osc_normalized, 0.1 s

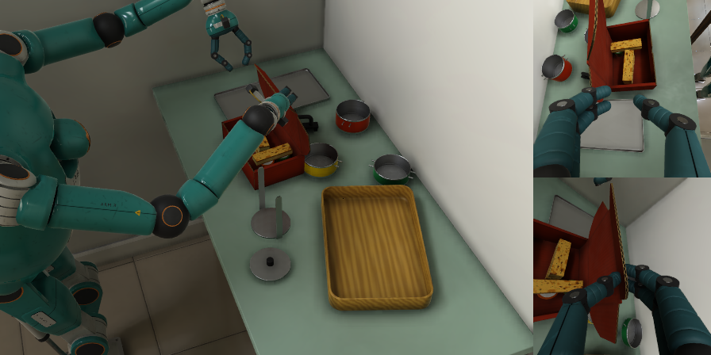R 692 48 1023, 49 74 -46, 68 1 73, 0, tips 0 -8 145, 12 7 146, -12 6 146. L 625 280 999, 20 -53 -82, -98 -7 -19, 30, tips 0 24 145, 12 -23 146, -12 -23 147. Base. Camera 291 -1271 2151, 18 68 -71, 96 -28 -2

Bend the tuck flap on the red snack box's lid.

[0.003, 0.000, -0.002, -0.001, -0.034, 0.001, 1.00, 0.000, 0.000, 0.000, 0.000, 0.000, 0.000, 0.000, 0.000, 0.000, 0.000, 0.000, 0.000, 0.000, 0.000, 0.000, 0.53, 0.000, 0.000, 0.000, 0.000, 0.000, 0.000, 0.000, 0.000, 0.000, 0.000, 0.000, 0.000]
